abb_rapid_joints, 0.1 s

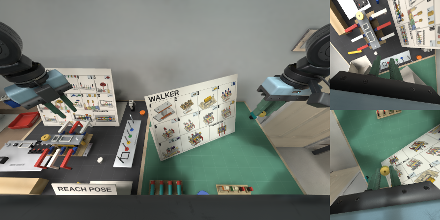R joints 109 65 -64 117 96 -108 53, 432 -333 1020, 0 1 -100, 1 100 1, 25. L joints 118 66 -73 117 99 -105 -75, 431 327 1026, 0 -1 -100, 80 -60 1, 24. Torso joints 405. Base. Head 0 49. Camera 192 -1 1307, 66 0 -76, 0 -100 0
T_ROB_R: MoveAbsJ [109.1,65.1,-63.8,116.7,96.1,-108.3,52.6], vmax, fine, tool0;
T_ROB_R: g_MoveTo 24.7;
T_ROB_L: MoveAbsJ [117.5,65.8,-73.0,116.8,98.5,-105.1,-74.9], vmax, fine, tool0;
T_ROB_L: g_MoveTo 24.2;
Set_torso [404.7];
Set_base [0.0,0.0,0.0];
Set_head [-0.1,49.1];

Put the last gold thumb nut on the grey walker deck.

T_ROB_R: MoveAbsJ [109.2,65.2,-63.7,116.9,96.1,-108.4,52.7], vmax, fine, tool0;
T_ROB_R: g_MoveTo 15.3;
T_ROB_L: MoveAbsJ [117.5,65.9,-73.0,117.0,98.6,-105.0,-74.9], vmax, fine, tool0;
Set_base [-13.0,25.6,-0.1];
